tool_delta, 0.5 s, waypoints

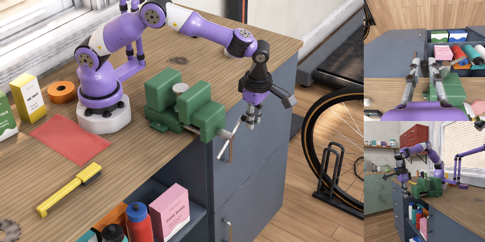R 136 760 962, -4 100 8, -63 4 -77, 16. Camera 1697, -4 61 79, 100 6 0

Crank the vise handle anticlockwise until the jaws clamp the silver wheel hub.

R505517580498488493492
